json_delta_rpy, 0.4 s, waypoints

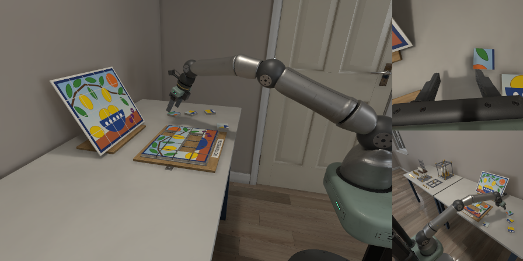R 805 -282 72, 45 -17 -88, -26 -96 5, 66. Base. Camera 445 789 415, 20 -90 -38, -97 -23 2

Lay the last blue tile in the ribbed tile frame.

{"arm": {"position": {"x": 22.2, "y": -76.3, "z": -19.1}, "rotation": {"roll": -0.5, "pitch": -12.9, "yaw": -6.2}}, "base": {"forward": -0.2, "left": 0.0, "turn_left": 0.0}}
